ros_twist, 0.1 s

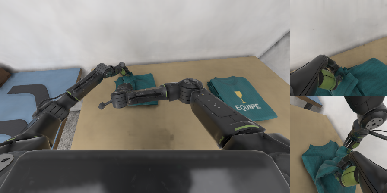R 440 117 75, 23 -22 -95, 93 35 14, 2, tips 16 44 121, 20 61 125, 3 60 125, -13 55 121, -28 58 109. L 617 128 75, 10 -46 -88, -99 -5 -9, 1, tips 17 -45 121, 20 -61 126, 4 -60 125, -13 -55 121, -27 -57 110. Base. Head 0 57. Camera 93 2 599, 54 0 -84, 0 -100 0

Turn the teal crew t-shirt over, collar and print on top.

right_twist: {linear: {x: 0.000, y: 0.000, z: 0.000}, angular: {x: 0.00, y: 0.00, z: 0.00}}
right_gripper: {position: 0.000}
right_thumb: {thumb_x: 0.000, thumb_y: 0.000, thumb_z: 0.000}
right_index: {index_x: 0.000, index_y: 0.000, index_z: 0.000}
right_middle: {middle_x: 0.000, middle_y: 0.000, middle_z: 0.000}
right_ring: {ring_x: 0.000, ring_y: 0.000, ring_z: 0.000}
right_little: {little_x: 0.000, little_y: 0.000, little_z: 0.000}
left_twist: {linear: {x: 0.000, y: 0.000, z: 0.000}, angular: {x: 0.00, y: 0.00, z: 0.00}}
left_gripper: {position: 0.000}
left_thumb: {thumb_x: 0.000, thumb_y: 0.000, thumb_z: 0.000}
left_index: {index_x: 0.000, index_y: 0.000, index_z: 0.000}
left_middle: {middle_x: 0.000, middle_y: 0.000, middle_z: 0.000}
left_ring: {ring_x: 0.000, ring_y: 0.000, ring_z: 0.000}
left_little: {little_x: 0.000, little_y: 0.000, little_z: 0.000}
cmd_vel: {linear: {x: 0.000, y: 0.000}, angular: {z: 0.00}}
head: {pan: 0.00, tilt: 0.00}
